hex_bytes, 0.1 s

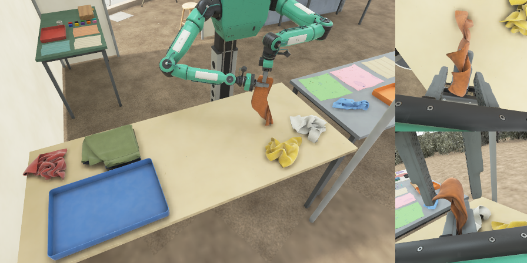R 375 794 1138, 98 6 -21, -21 0 -98, 4. L 356 751 1146, 0 100 1, -21 1 -98, 44. Base. Camera 1870, -1 72 70, 100 2 0

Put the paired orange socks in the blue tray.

800800800800800800FF281E80079C800800800880800800800
